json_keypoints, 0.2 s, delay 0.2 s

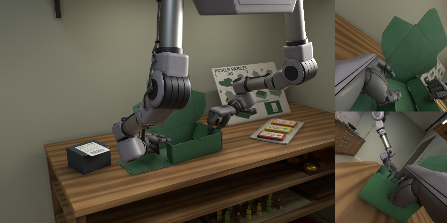R 267 -116 60, 2 52 -85, 3 85 52, 0, tips 14 45 122, 23 73 126, 5 45 63, -12 43 56, -28 40 51. L 284 111 73, -2 -97 -22, -100 0 9, 22, tips 18 -21 124, 23 -72 125, 5 -43 73, -11 -41 65, -27 -38 58. Base. Camera -748 745 525, 81 -52 -27, -54 -84 -3
{"right": {"points": [264.8, -178.9, 162.4, 266.4, -124.7, 54.9, 266.9, -107.7, 65.3], "thumb": [13.5, 44.8, 122.2], "index": [22.8, 73.3, 125.7], "middle": [5.0, 44.8, 63.3], "ring": [-11.8, 43.3, 56.1], "little": [-27.8, 40.4, 51.1]}, "left": {"points": [286.5, 227.9, 100.1, 263.4, 110.8, 75.5, 305.2, 110.9, 71.5], "thumb": [18.1, -20.6, 124.4], "index": [22.7, -72.0, 125.2], "middle": [5.0, -43.3, 73.3], "ring": [-11.4, -40.6, 65.0], "little": [-27.1, -37.6, 58.4]}, "base": [0.0, 0.0, 0.000]}

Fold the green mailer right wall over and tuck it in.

{"right": {"points": [264.6, -178.5, 152.9, 265.9, -123.4, 45.8, 266.3, -106.5, 56.4], "thumb": [19.1, 71.2, 107.7], "index": [19.8, 39.3, 111.7], "middle": [5.0, 44.8, 62.3], "ring": [-11.7, 43.3, 56.0], "little": [-27.6, 40.5, 51.1]}, "left": {"points": [285.9, 228.3, 98.2, 261.1, 111.4, 73.5, 305.5, 111.4, 69.2], "thumb": [15.3, -18.9, 124.5], "index": [22.6, -73.9, 125.3], "middle": [5.0, -43.3, 72.6], "ring": [-11.4, -40.6, 64.7], "little": [-27.1, -37.6, 57.6]}}
